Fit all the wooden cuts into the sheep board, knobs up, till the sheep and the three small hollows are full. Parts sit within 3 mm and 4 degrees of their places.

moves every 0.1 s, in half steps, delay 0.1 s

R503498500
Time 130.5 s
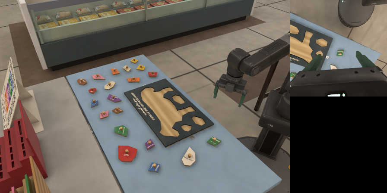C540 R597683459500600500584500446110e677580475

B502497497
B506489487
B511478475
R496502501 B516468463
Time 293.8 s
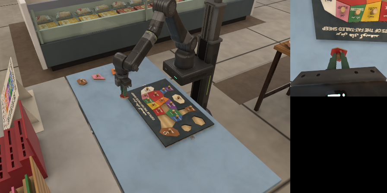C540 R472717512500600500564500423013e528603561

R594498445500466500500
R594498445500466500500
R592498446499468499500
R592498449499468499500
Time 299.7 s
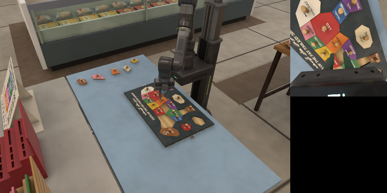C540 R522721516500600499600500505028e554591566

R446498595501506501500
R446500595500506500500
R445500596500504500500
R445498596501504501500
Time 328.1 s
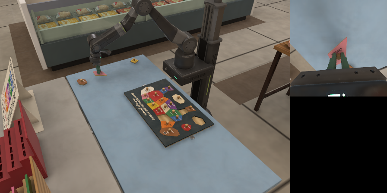C540 R422719579500600500506500400013e498608591

R579482426500502500500
R579488426
R580494427
R580496427
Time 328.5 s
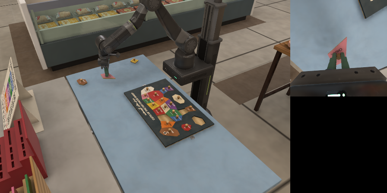C540 R439717563499600500505500400013e509601584

R581498426
R579498426500502500500
R579498426
R579498426499502499500
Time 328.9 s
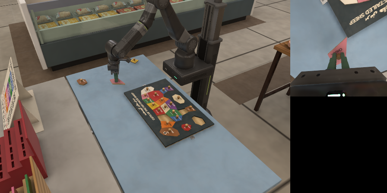C540 R456716547499600500504500400013e520597577

R580500427
R580498427
R580498427
R579498426
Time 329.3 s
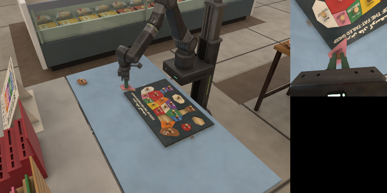C540 R473716530500600500503500400013e529596570

R577500427499502499500
R578500429
R580498427
R580498427
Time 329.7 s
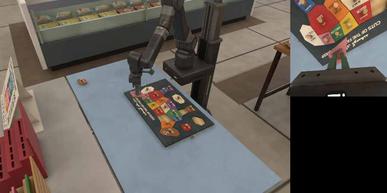C540 R490717514500600500502500400013e538596564

R577498427500502500500
R577498427
R580498427
R578500429
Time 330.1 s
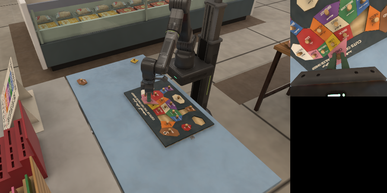C540 R505717500500600501501501400013e545597558

R577506430
R574512433
R561526445499502499500
R545538460
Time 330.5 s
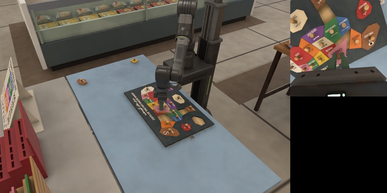C540 R523720483500600501501501400013e554603548

R523542481
R506534495
R500518503
hold
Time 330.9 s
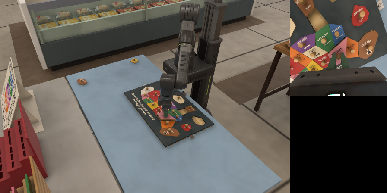C540 R526728480501600500500500400013e555607543

hold
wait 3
R498498504
hold
hold
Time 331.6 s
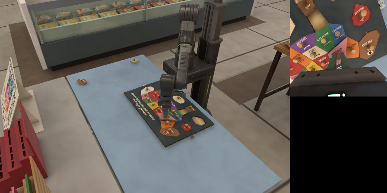C540 R526728481500600500501500400013e555607543

hold
R501500504
R501504504
R501510501
R501512501
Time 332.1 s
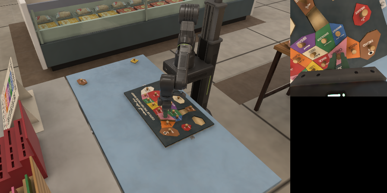C540 R526729481500600500501500400013e555608543

R501512501
R500510503
hold
R500500503
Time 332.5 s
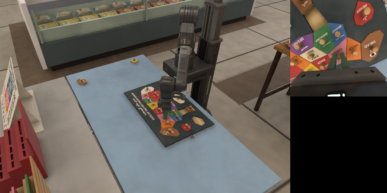C540 R526731481500600500501500400013e555609542

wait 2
R501500501499500501515
hold
R501498501500500500500
hold
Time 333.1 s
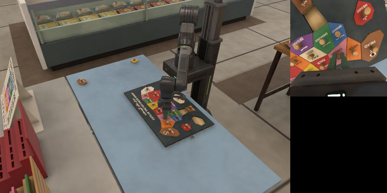C540 R526731481500600500501500400013e555609542

hold
hold
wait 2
R500476503
R493454507
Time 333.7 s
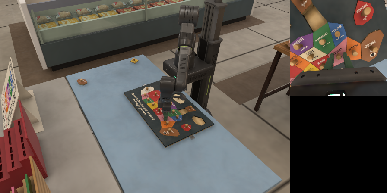C540 R526731481500600500501500400028e555608543

R467448526500496500500
R436458546500494500500
R418474558500494500500
R412488561500494500500
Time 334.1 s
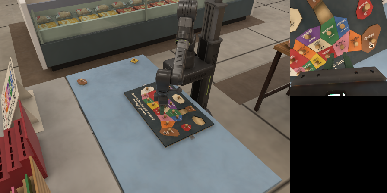C540 R516721487500600500503500400028e549602550

R410496562500494500500
R409498564500494500500
R409498564501494501500
R409498564501494501500
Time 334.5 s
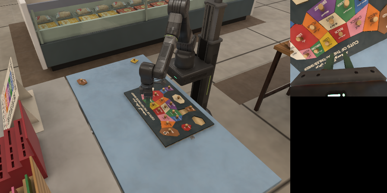C540 R496721500501600500508499400028e539601556

R409498564500492500500
R409498564499492501500
R410498565500494503500
R410498565501494501500
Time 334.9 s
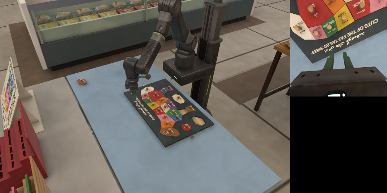C540 R479721512501600499513499401028e531602560

R409498564500494500500
R410498562500494500500
R410498562501494501500
R410500562501494501500
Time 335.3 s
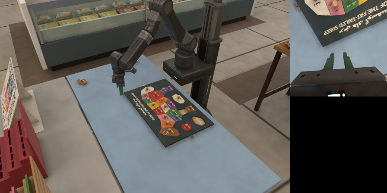C540 R456721527500600500518499402028e516605567

R409500564500494500500
R409498564500492500500
R410498562501492501500
R410498562500494503500
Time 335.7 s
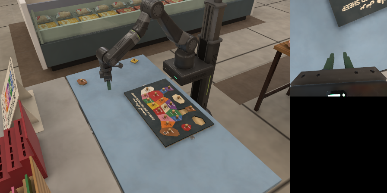C540 R436721541501600500524500403028e505611572

R410498562499494501500
R410500562500494500500
R410500562501494501500
R410498562501494501500
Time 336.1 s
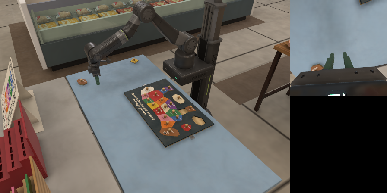C540 R416721554501600500528500404028e493619579

R410498562500494500500
R412502561500494500500
R422508554500494503500
R436512546500494503500
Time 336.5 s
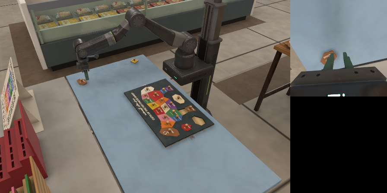C540 R398721566501600500532500405028e483630583

R458518531
R477522516
R491514505
hold
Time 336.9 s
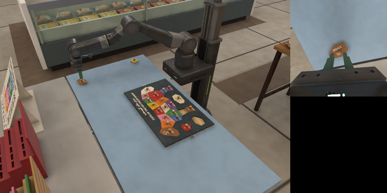C540 R388725573500600500535500406028e476641586

hold
hold
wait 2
R504498496
hold
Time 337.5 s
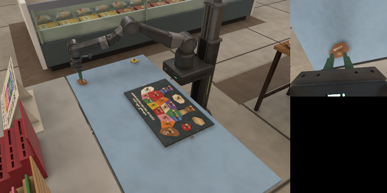C540 R388726573500600500535500406028e476641586

hold
hold
R501518501
R503534503
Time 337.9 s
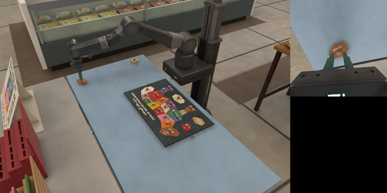C540 R388727573500600500535500406028e476641586

R503534503
R501520501
R503510500
hold
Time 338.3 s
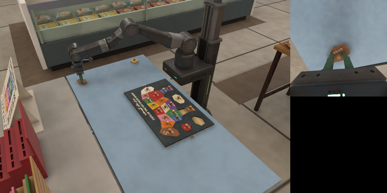C540 R388733573500600500535500406028e475644586

R501498499
R501498499500500500472
hold
hold
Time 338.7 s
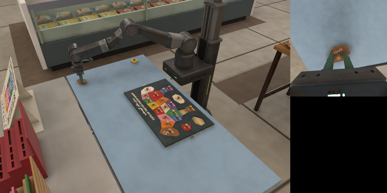C540 R388733573500600500535500406028e475644586

hold
hold
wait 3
R503474500
R509450497
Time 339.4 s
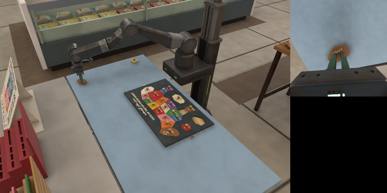C540 R388733573500600500535500406013e475643586

R534438484
R562440466
R583450454500502500500
R595468452500504500500
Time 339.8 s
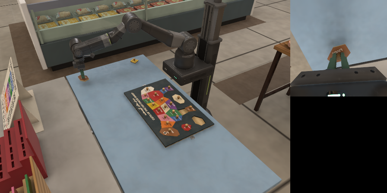C540 R397720568499600500534500406013e485627584

R598482449501504499500
R599490448
R599496448499502499500
R601496449499504499500
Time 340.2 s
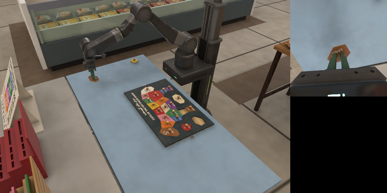C540 R418717557500600500532500405013e498613579

R601496449500504500500
R599498448500504500500
R599498448
R599498451499502499500
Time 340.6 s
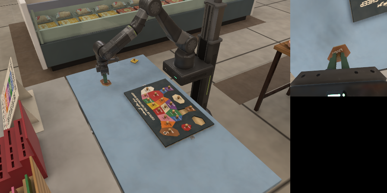C540 R439717546499600500529500404013e511604575

R599498451499504499500
R598498449500504500500
R599498448
R601498449500502500500
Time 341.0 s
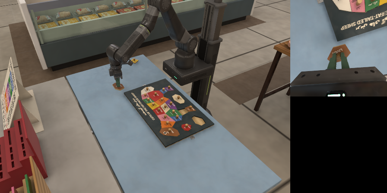C540 R461717535499600500527500404013e524598571

R598498449499504499500
R598498449499504499500
R598498449499504499500
R599500451
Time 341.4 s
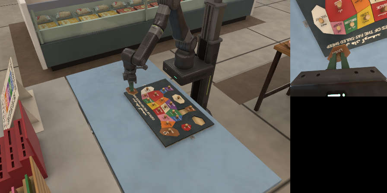C540 R482717523499600500524500403013e536595567

R599498451500502500500
R599498451500504500500
R599498451
R598498449499504499500
